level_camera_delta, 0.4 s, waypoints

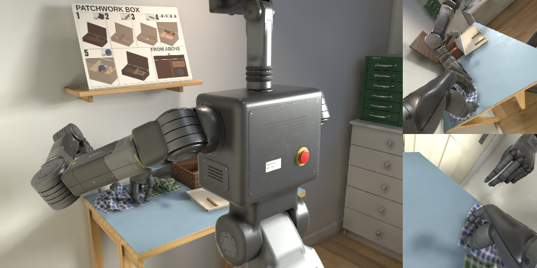R -235 587 1251, -6 100 -4, -80 -7 -60, 16, tips 14 31 124, 24 61 125, 6 61 125, -10 40 66, -21 39 60. L -333 492 1143, 0 100 0, -81 0 -58, 26, tips 15 -26 125, 24 -67 126, 6 -68 126, -10 -40 66, -22 -39 60. Base. Camera 604, 0 26 97, 100 2 0

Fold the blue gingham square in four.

R514503490499500500502t504498501i500500500m500500500r500500499l501500499 L500500501500500500501t500500500m500500500r500500500l500501500 B500500500
